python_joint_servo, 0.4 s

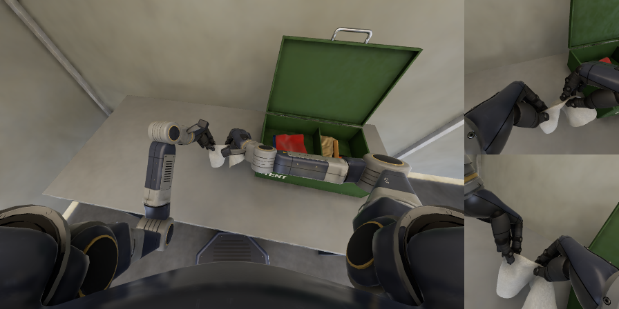R joints 38 61 -106 108 3 -55 96, 491 14 193, 24 40 -88, 95 9 30, 0, tips 15 36 126, 22 51 126, 4 51 127, -13 48 122, -28 49 110. L joints 11 19 -17 105 24 -87 21, 486 81 191, -11 -44 -89, -99 5 11, 0, tips 15 -36 126, 19 -52 126, 4 -51 126, -13 -47 122, -28 -49 110. Torso joints 651. Base. Head 0 57. Camera 104 0 718, 54 0 -84, 0 -100 0
right.servo_j([0.657, 1.061, -1.853, 1.891, 0.058, -0.952, 1.671])
right.gripper.move(0.000)
right.move_thumb(0.015, 0.036, 0.126)
right.move_index(0.022, 0.051, 0.126)
right.move_middle(0.004, 0.051, 0.127)
right.move_ring(-0.013, 0.048, 0.122)
right.move_little(-0.028, 0.049, 0.110)
left.servo_j([0.190, 0.330, -0.297, 1.835, 0.416, -1.524, 0.370])
left.gripper.move(0.000)
left.move_thumb(0.015, -0.036, 0.126)
left.move_index(0.019, -0.052, 0.126)
left.move_middle(0.004, -0.051, 0.126)
left.move_ring(-0.013, -0.047, 0.122)
left.move_little(-0.028, -0.049, 0.110)
torso.move(0.651)
base.move(0.000, 0.000, 0.000)
head.move(0.000, 0.996)

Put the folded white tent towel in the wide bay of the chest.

right.servo_j([0.631, 1.069, -1.839, 1.889, 0.081, -0.987, 1.663])
right.move_thumb(0.016, 0.053, 0.121)
right.move_index(0.021, 0.043, 0.123)
right.move_middle(0.004, 0.045, 0.124)
right.move_ring(-0.013, 0.047, 0.122)
left.servo_j([0.206, 0.384, -0.295, 1.780, 0.476, -1.541, 0.258])
left.move_thumb(0.017, -0.062, 0.117)
left.move_index(0.019, -0.038, 0.121)
left.move_middle(0.004, -0.044, 0.123)
head.move(0.003, 0.994)
